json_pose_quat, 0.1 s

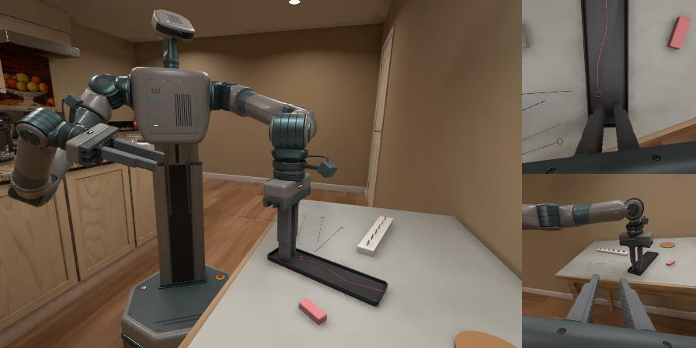R 598 -22 193, 20 94 -29, 92 -28 -29, 36. L 779 255 16, 1 1 -100, 68 -73 0, 17. Camera 1265 58 304, -94 26 -22, 26 97 2
{"right": {"position": [0.598, -0.022, 0.193], "rotation": [0.443, -0.693, -0.405, -0.400], "gripper": 0.036}, "left": {"position": [0.779, 0.255, 0.016], "rotation": [0.004, -0.930, -0.366, -0.009], "gripper": 0.017}}

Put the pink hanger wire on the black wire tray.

{"left": {"position": [0.778, 0.255, 0.019], "rotation": [0.003, -0.930, -0.366, -0.009], "gripper": 0.018}}
